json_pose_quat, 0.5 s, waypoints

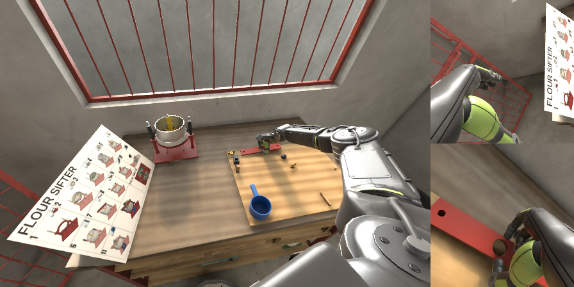R 561 -545 20, -1 2 -100, 97 -26 -1, 20, tips 17 23 107, 17 71 108, 6 45 63, -10 43 56, -22 42 51. L 375 343 415, 1 0 -100, -98 -17 -1, 96, tips 15 12 123, 21 -106 124, 4 -106 125, -13 -107 122, -28 -104 102. Base. Head -25 42. Camera 99 -37 641, 67 -32 -67, -43 -90 0
{"right": {"position": [0.561, -0.545, 0.020], "rotation": [0.009, -0.793, -0.609, -0.002], "gripper": 0.020, "thumb": [0.017, 0.023, 0.107], "index": [0.017, 0.071, 0.108], "middle": [0.006, 0.045, 0.063], "ring": [-0.010, 0.043, 0.056], "little": [-0.022, 0.042, 0.051]}, "left": {"position": [0.375, 0.343, 0.415], "rotation": [0.003, -0.766, 0.642, -0.005], "gripper": 0.096, "thumb": [0.015, 0.012, 0.123], "index": [0.021, -0.106, 0.124], "middle": [0.004, -0.106, 0.125], "ring": [-0.013, -0.107, 0.122], "little": [-0.028, -0.104, 0.102]}, "base": [0.000, 0.000, 0.000], "head": [-0.443, 0.732]}

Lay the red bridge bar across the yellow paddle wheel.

{"right": {"position": [0.553, -0.543, 0.018], "gripper": 0.005, "thumb": [0.017, 0.030, 0.105], "index": [0.018, 0.064, 0.106], "little": [-0.021, 0.041, 0.051]}, "left": {"position": [0.375, 0.344, 0.415], "rotation": [0.004, -0.766, 0.642, -0.005]}}
